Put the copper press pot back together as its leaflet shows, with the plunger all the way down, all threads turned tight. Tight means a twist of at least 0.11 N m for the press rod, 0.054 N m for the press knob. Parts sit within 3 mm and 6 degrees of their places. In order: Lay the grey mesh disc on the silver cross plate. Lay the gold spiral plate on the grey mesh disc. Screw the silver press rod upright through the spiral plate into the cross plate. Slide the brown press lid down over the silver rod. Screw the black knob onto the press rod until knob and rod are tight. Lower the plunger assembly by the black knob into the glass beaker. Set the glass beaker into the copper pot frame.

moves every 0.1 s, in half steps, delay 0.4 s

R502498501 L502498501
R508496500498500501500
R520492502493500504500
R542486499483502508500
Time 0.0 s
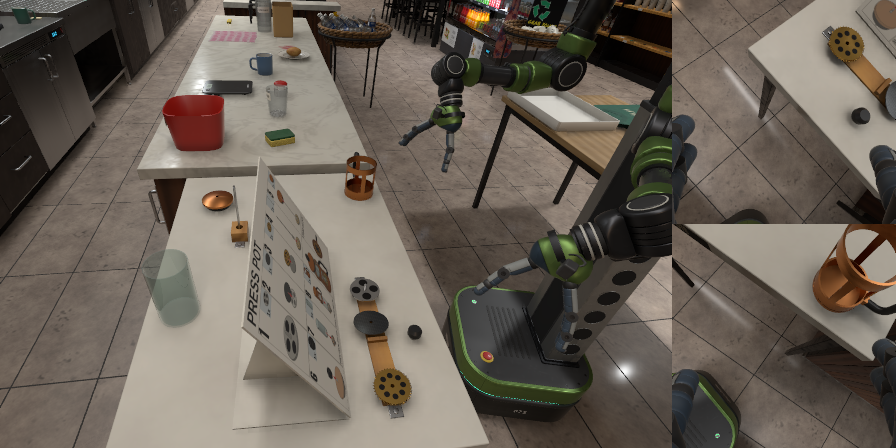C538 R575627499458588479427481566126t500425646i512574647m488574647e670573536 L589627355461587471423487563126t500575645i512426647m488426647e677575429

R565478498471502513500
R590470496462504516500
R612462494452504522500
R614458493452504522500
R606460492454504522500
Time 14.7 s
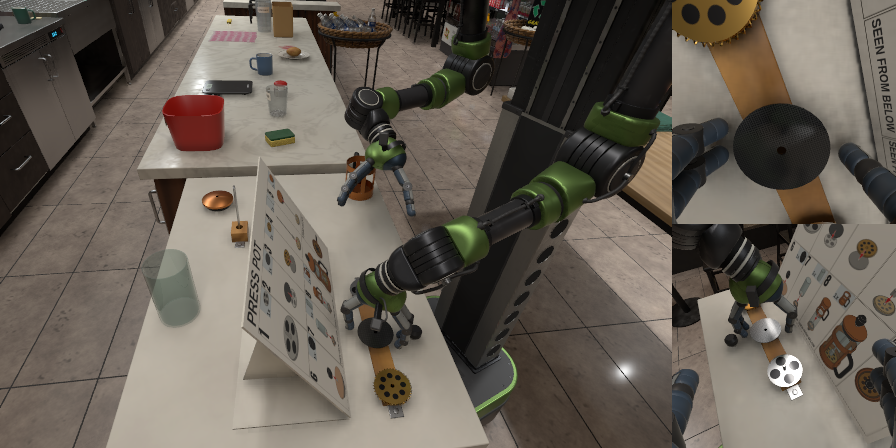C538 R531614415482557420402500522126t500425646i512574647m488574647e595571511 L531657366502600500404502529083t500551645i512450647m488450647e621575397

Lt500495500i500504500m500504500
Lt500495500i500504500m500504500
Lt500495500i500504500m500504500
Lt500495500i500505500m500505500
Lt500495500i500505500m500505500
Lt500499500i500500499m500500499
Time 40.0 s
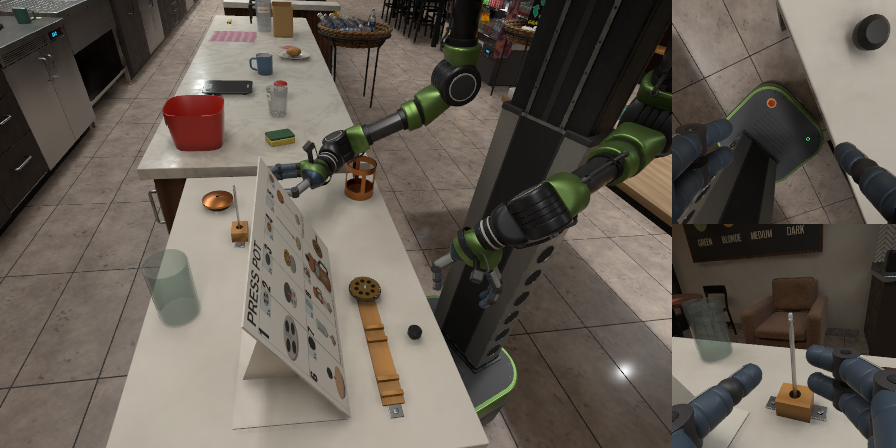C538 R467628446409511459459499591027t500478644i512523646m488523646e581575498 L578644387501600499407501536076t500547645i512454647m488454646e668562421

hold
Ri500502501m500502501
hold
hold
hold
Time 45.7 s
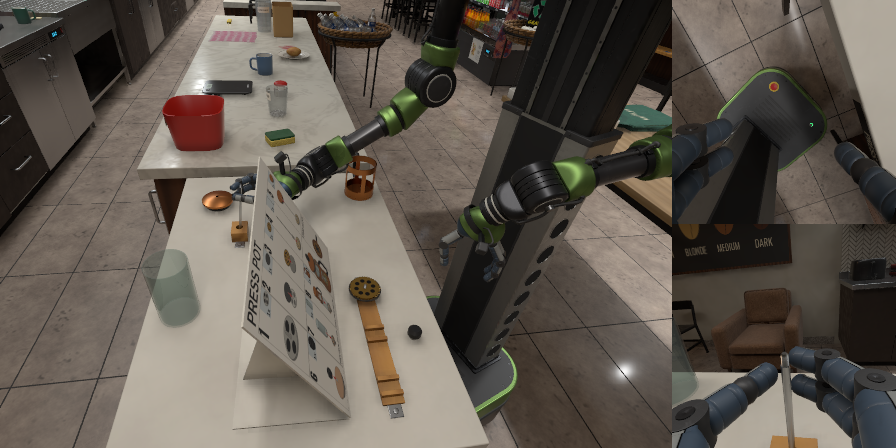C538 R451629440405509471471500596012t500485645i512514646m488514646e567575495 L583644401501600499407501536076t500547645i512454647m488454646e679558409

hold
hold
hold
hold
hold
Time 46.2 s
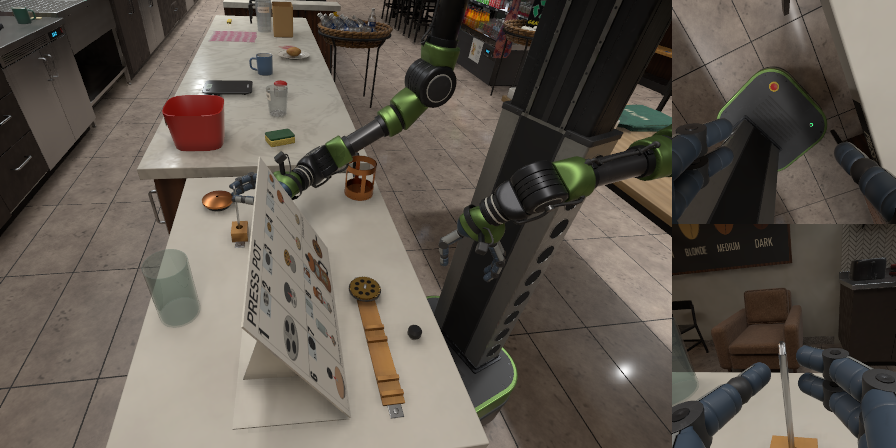C538 R451629440405509471471500596019t500481646i512518647m488518647e567575495 L583644401501600499407501536076t500547645i512454647m488454646e679558409

hold
hold
Rt500503500i500498500m500497500
Rt500506500i500495500m500495500
Rm500495500
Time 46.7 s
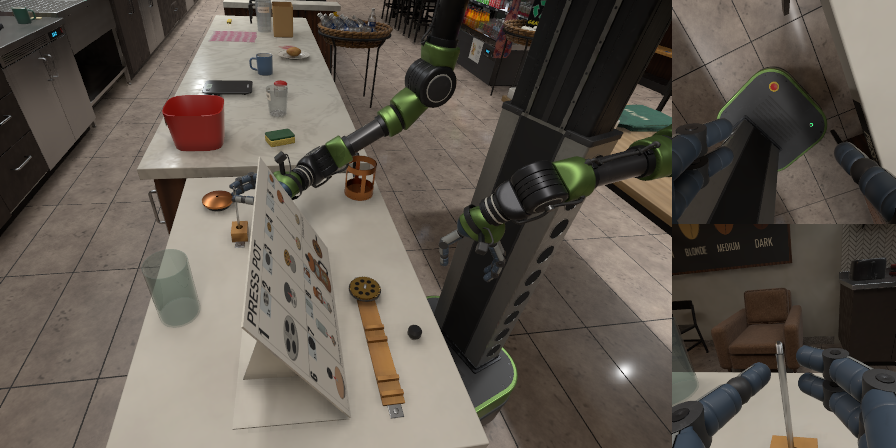C538 R451629440405509471471500596019t500481646i512518647m488518647e567575495 L583644401501600499407501536076t500547645i512454647m488454646e679558409

Rt500506500i500495500m500494500
Rt500506500i500495500m500494500
Rt500506500i500495500m500494500
Rt500506500i500495500m500494500
Rt500502499i500499499m500498499
Rt500505497i500497498m500496497
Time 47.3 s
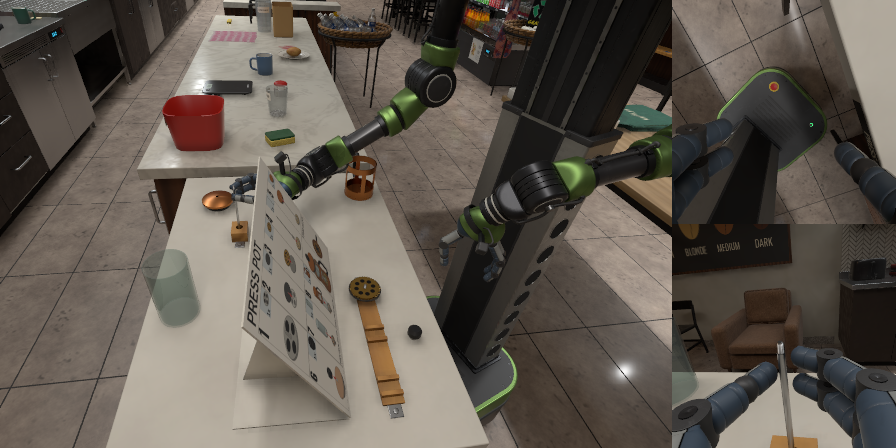C538 R451629440405509471471500596007t500488646i512513647m488512647e567575495 L583644401501600499407501536076t500547645i512454647m488454646e679558409

Rt500508495i500494497m500493496
Rt500511495i500492497m500491496
hold
Rt500509496
hold
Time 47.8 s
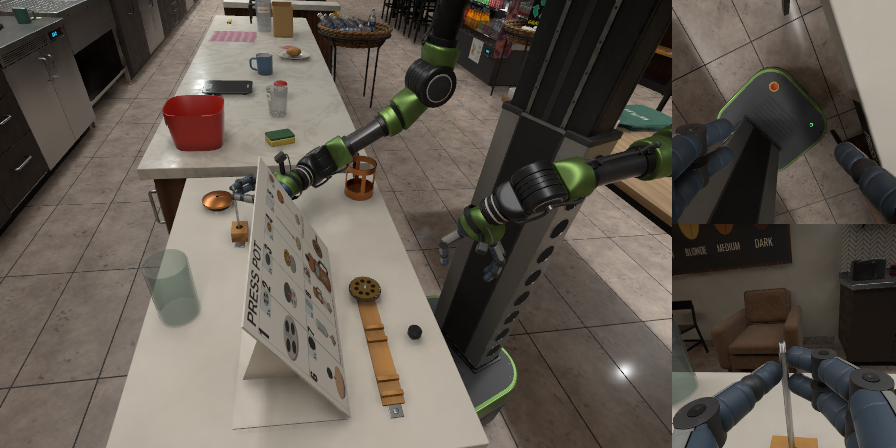C538 R451629440405509471471500596002t500491646i512510646m488510647e567575495 L583644401501600499407501536076t500547645i512454647m488454646e679558409

hold
R502492501
R502482501
R502464501
R502448501
R502434501
R508428502
R527434501498496499500
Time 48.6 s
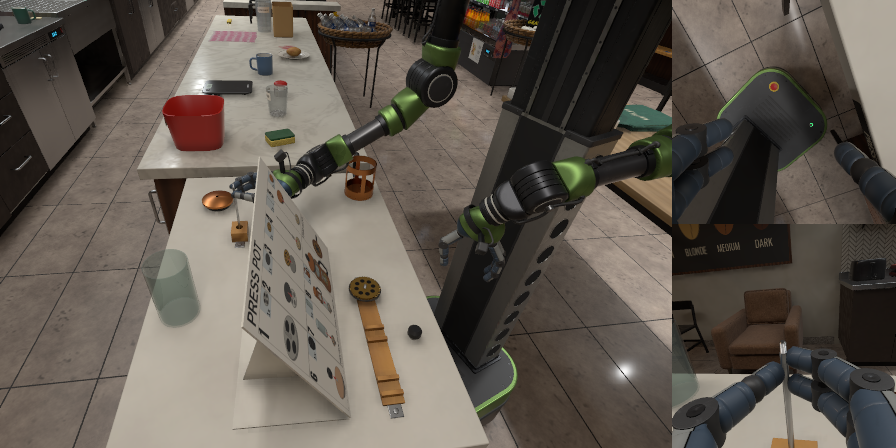C538 R452627440405509471471500596001t500492645i512510646m488509647e568575495 L583644401501600499407501536076t500547645i512454647m488454646e679558409

R551448502500492500500
R585468501500484500500
R612486502499480502500
R630498501499476502500
R641504502499474502500
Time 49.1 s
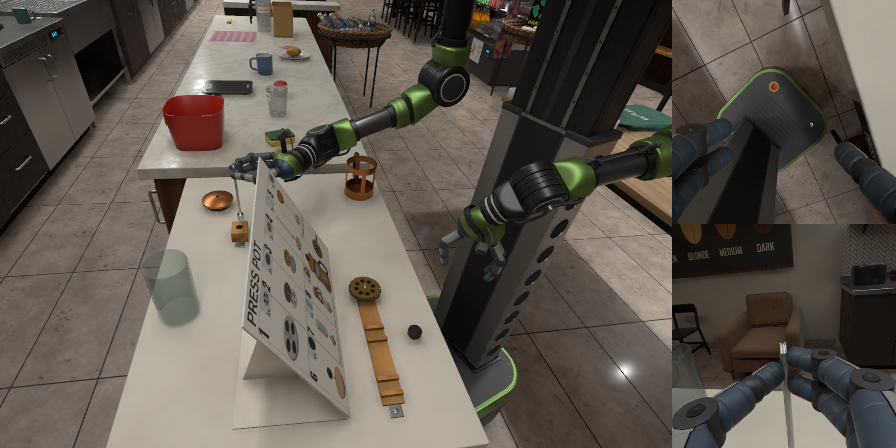C538 R454614440405509470470500595001t500492645i512510646m488509647e576575497 L583644401501600500407501536076t500547645i512454647m488454646e679558409

R643506503499474502500
R643508501498474499500
R638508495498472499500
R634508488499472502500
R617508467499472502500
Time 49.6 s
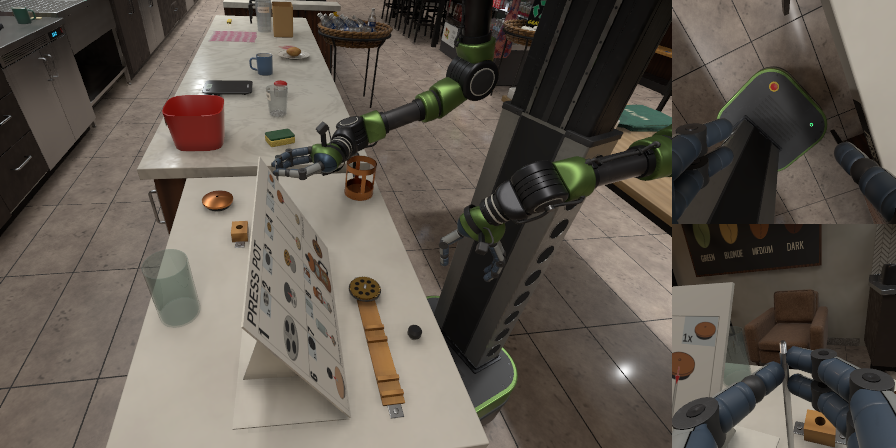C538 R481611440411509455454500589001t500492645i512510646m488509647e595572503 L583644401501600499407501536076t500547645i512454647m488454646e679558409

R599508443499474502500
R577510411500474500500
R560512390500472500500
R548512374500472500500
R544510367500472500500
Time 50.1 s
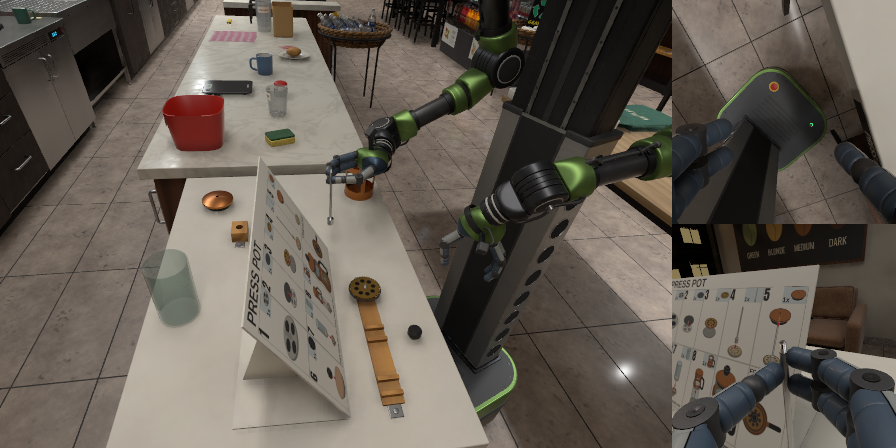C538 R511613436422509437437500578001t500492645i512510646m488509647e612566510 L583644401501600499407501536076t500547645i512454647m488454646e679558409

R540510372501474498500
R536508387501478498500
R528506414500482500500
R520502443500488500500
R510500472
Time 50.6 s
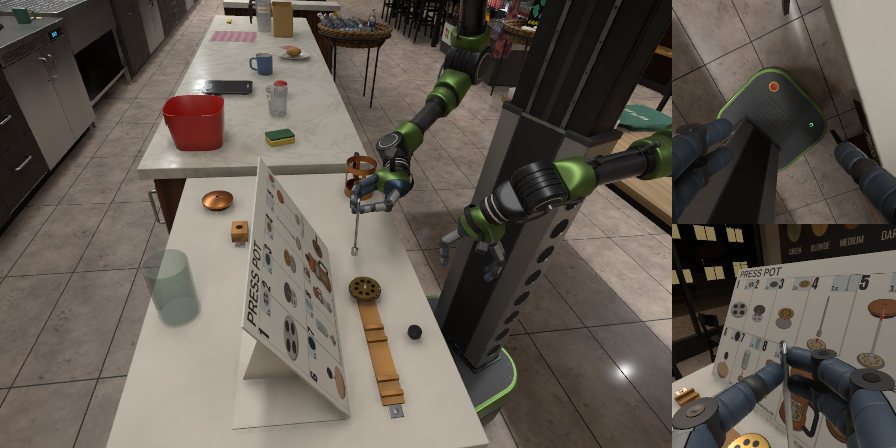C538 R524616410437508423423500564001t500492645i512510646m488509647e597569522 L583644401501600499407501536076t500547645i512454647m488454646e679558409

R503500488
R501500498500498500500
hold
hold
R499502502
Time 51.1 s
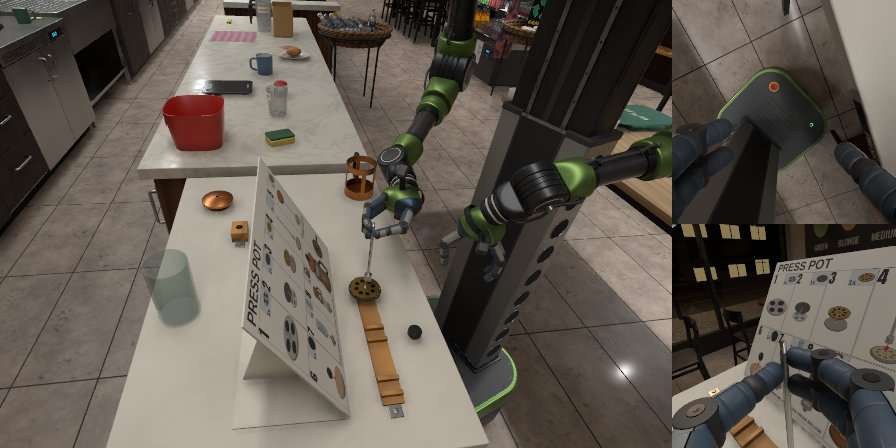C538 R529617395445509417417500556001t500492645i512510646m488509647e586572516 L583644401501600499407501536076t500547645i512454647m488454646e679558409

R498506501
R498510501501500502500t500508497i500491497
R498514501
R499516502
R500516500
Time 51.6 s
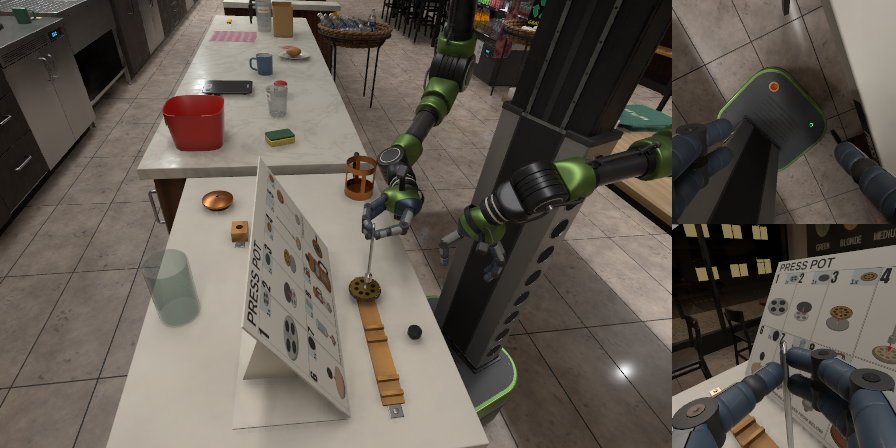C538 R529617395445509417417500555001t500492645i512510646m488509647e585572516 L583644401501600499407501536076t500547645i512454647m488454646e679558409

R500516500
R500516500
R500512500
R501512502
hold
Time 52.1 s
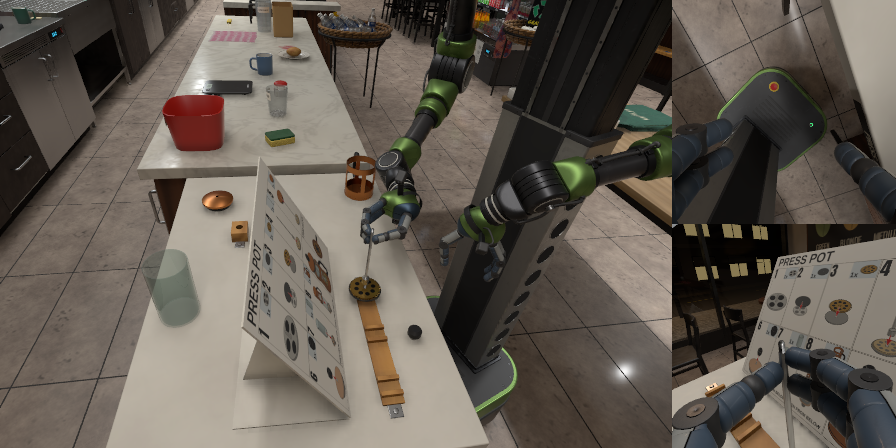C538 R528620395445509417417499555001t500491646i512509647m488509647e585573514 L583644401501600499407501536076t500547645i512454647m488454646e679558409

Rt500506497i500497498
Ri500497499m500496499
hold
hold
hold
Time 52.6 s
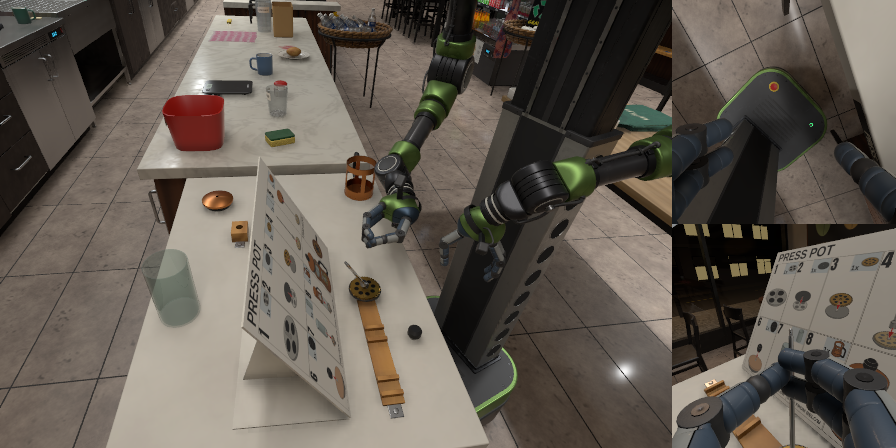C538 R528622395445509417417499555000t500496644i512504645m488504645e584573513 L583644401501600499407501536076t500547645i512454647m488454646e679558409

Rm500495498
Rt500501500i500501500m500499500
R497500503t500498501i500504501m500502501 L496500499t500494500i500506500m500506500
R492502514501504498500t500482505i500518504m500518504 L485500494502498501500t500488500i500512500m500512500
R481506532503510497500t500459504i500537504m500535504 L466500486504496499500t500488500i500512500m500512500
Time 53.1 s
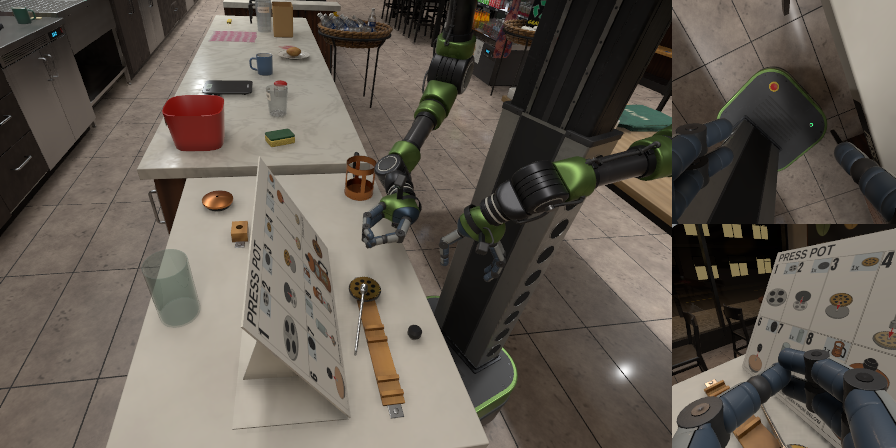C538 R529622395445509417417499555000t500496643i512505645m488504645e584573513 L583644401501600499407501536076t500547645i512454647m488454646e679558409

R463512556506518493500t500454502i500542502m500549501 L441500473506494500500t500488500i500512500m500512500
R445518578507524490500m500538498 L415500462507492498500t500488500i500512500m500512500
R431522599510530486500t500477497i500524497m500525497 L391500451509488496500t500488500i500512500m500512500
R423524611511536484500i500513497 L376500444511488497500t500492500i500508500m500508500
R421526617511538484500t500493498m500505499 L369500440513486497500t500496499i500503499m500503500
R419524617511538484500m500502499 L370498438513486497500t500496500i500504500m500503500
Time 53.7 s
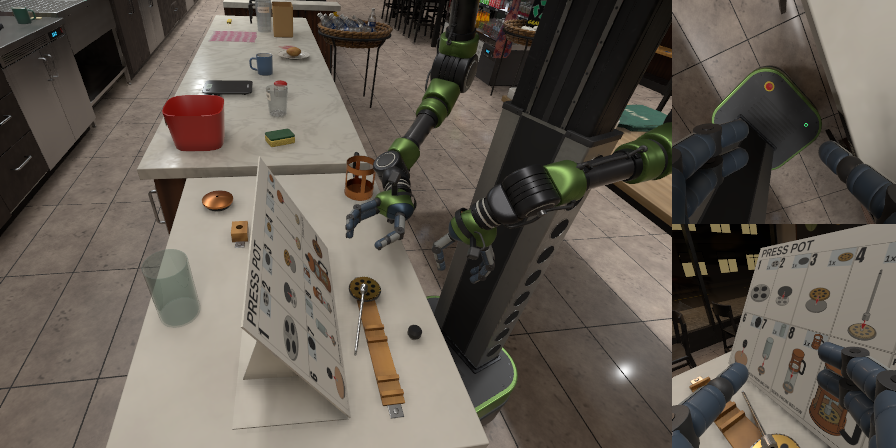C538 R523624404438513422422500562076t500453648i512545649m488547649e588572516 L574644397501600503405500533046t500532646i512468647m488469646e669564412

R416524614513538485500 L370498438513486497500i500502500m500501500
R411524610513540485500 L374498440513486499500t500500501i500500501
R403524601513540485500 L382500446511488499500t500499500i500501500m500501500
R392524590513540485500 L400498455509490498500t500496498i500504499m500504499
R380522579513538485500 L426498467506492500500t500499500i500501500m500500501
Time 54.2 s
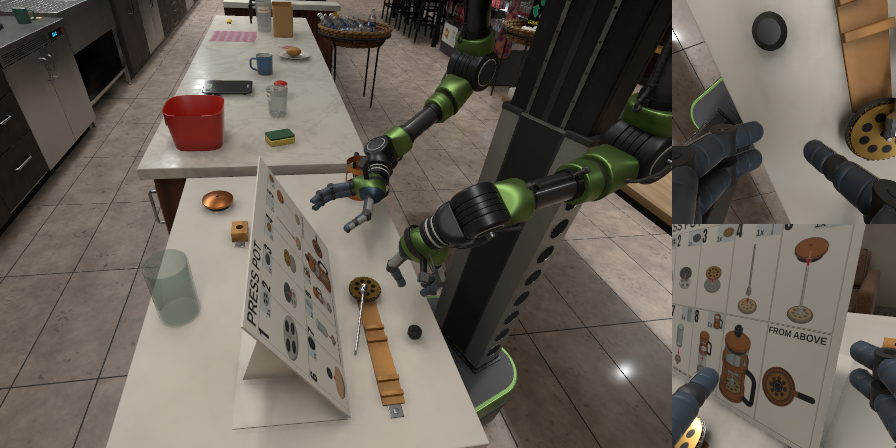C538 R504630429423528443441503581100t500441645i512558646m488558647e600570512 L546644384503599513403500523028t500522645i512477647m488477646e639574405

R374522572511538482500 L454498479t500497499i500503499m500502500
R370522569511540482500 L478498490t500496499i500503499m500502499
R371520568513540485500 Lt500501500i500501500m500501500
R371520566513540485500 Lt500502501
R373520562513538485500 L502500501500500500500m500500501
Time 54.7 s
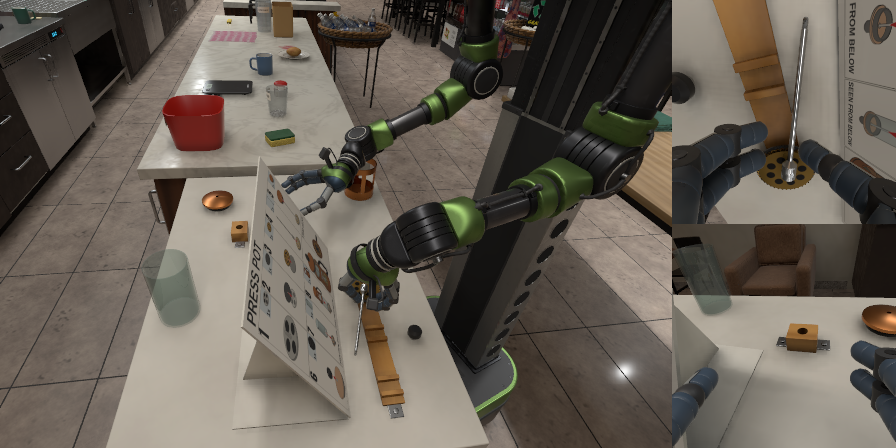C538 R482636448415540467464500593100t500441645i512558646m488558647e598571504 L526645375503598520401500516024t500520645i512479646m488479646e620575397

R380518558511534484500 L502500501
R397516550510530486500
R425512537507522490500
R454506524506514493500
R477500514503508497500
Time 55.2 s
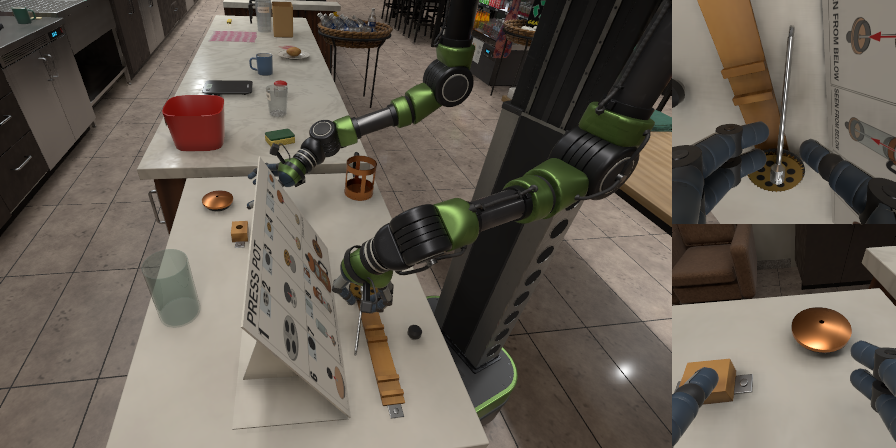C538 R453641463415552496493495600100t500441645i512558646m488558647e579575498 L524645374503598520401500515024t500521645i512480646m488480647e617574395

hold
hold
hold
hold
hold
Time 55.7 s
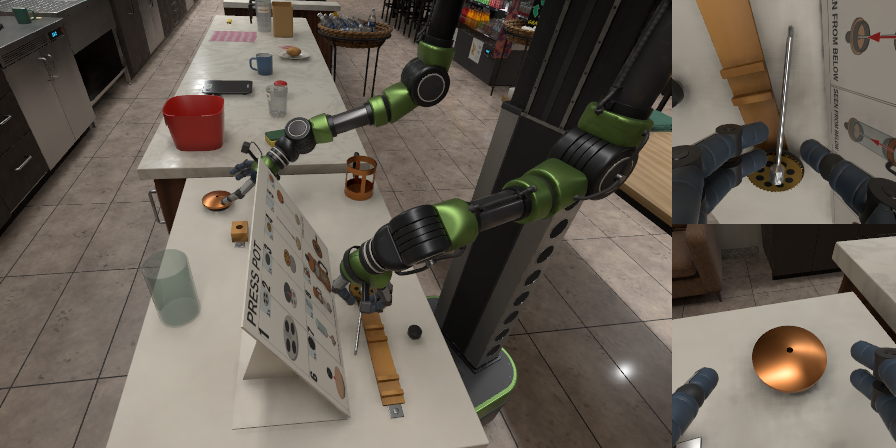C538 R439644470419558510505490599100t500441645i512558646m488558647e564575495 L524645374503598520401500515024t500521645i512480646m488480647e617575395

hold
hold
hold
hold
L501504502
L503510505
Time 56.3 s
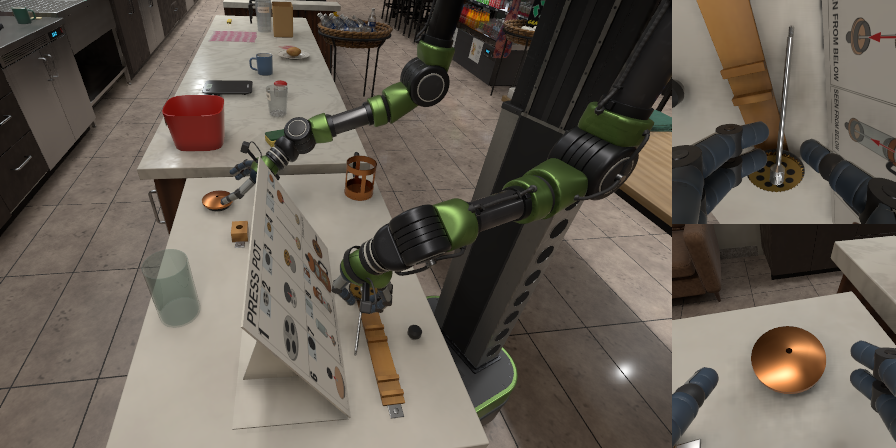C538 R439644470419558510506490599100t500441645i512558646m488558647e564575495 L524645374503598520401500515024t500521645i512480646m488480647e617574395

L502522507
L504530507
L504534509
L504534509
L504528507
L503522505
L503514505
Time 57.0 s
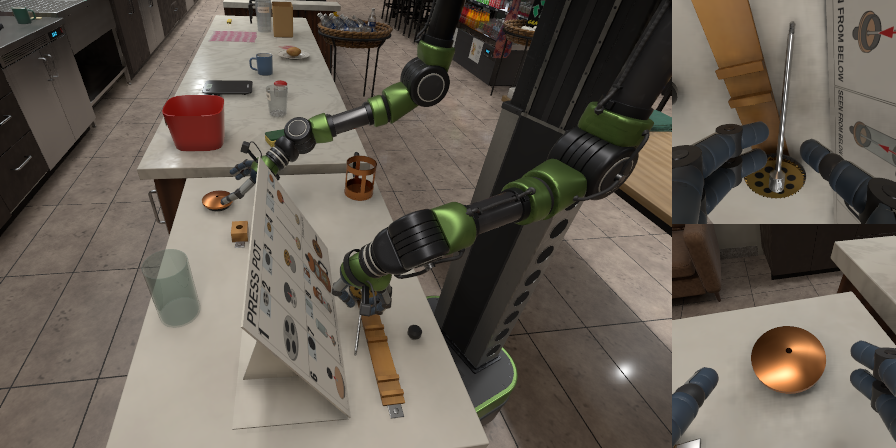C538 R439644470419558510506490599100t500441645i512558646m488558647e564575495 L524649375503598520401500515024t500521645i512480646m488480647e617574395

L501508502
hold
hold
hold
Lt500496500i500504500m500505500
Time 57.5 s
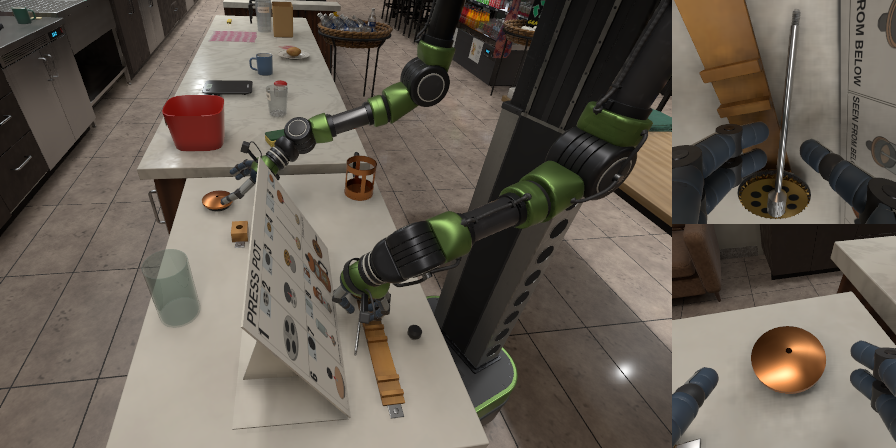C538 R439644470419558510506490599100t500441645i512558646m488558647e564575495 L524654377503598520401500515024t500521645i512480646m488480647e616574395

Lt500495500
Lt500495500i500505500m500505500
Lt500495500i500505500m500506500
Lt500495500i500505500m500505500
Lt500495500i500505500m500506500
Lt500495500i500505500m500506500
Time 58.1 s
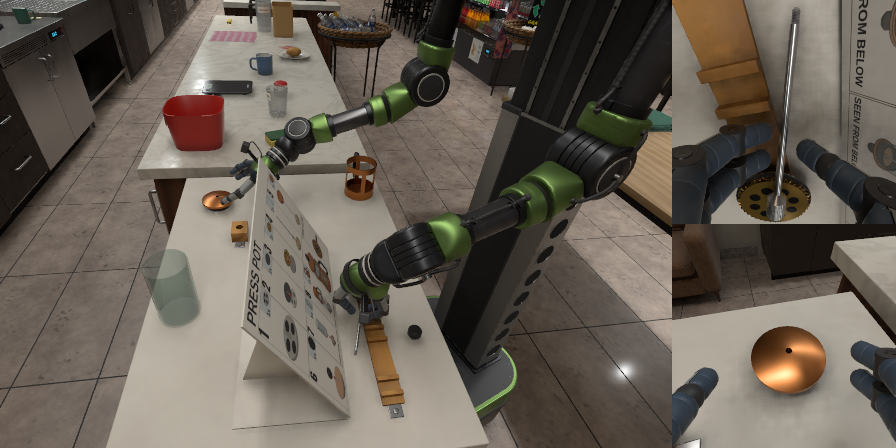C538 R439644470419558510506490599100t500441645i512558646m488558647e564575495 L524655377503598520401500515015t500517646i512484646m488484647e616574395

Lt500495500i500505500m500506500
Lt500499500i500505500m500501500
Lt500498499i500501500m500503499
Lt500494497i500504498m500506497
Lt500489495i500506497m500509496
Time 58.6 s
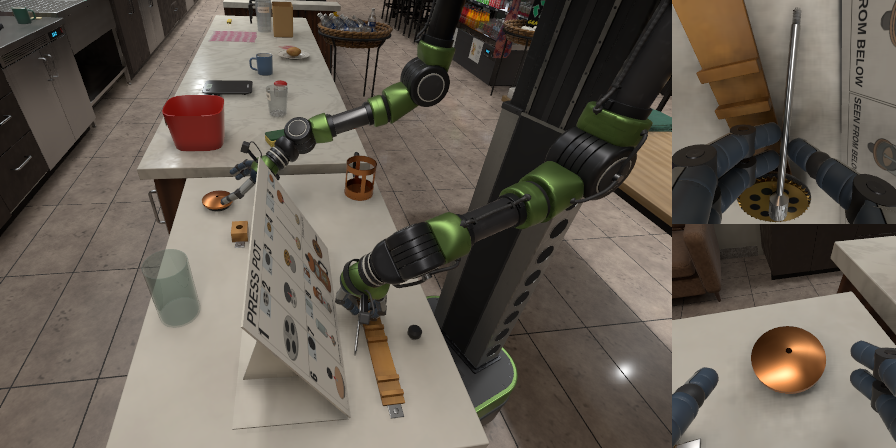C538 R439644470419558510506490599100t500441645i512558646m488558647e564575495 L524655377503598520401500515004t500511646i512490647m488490647e616574395

Lt500488494i500508496m500510495
Lt500489495m500510496
hold
hold
L502492501
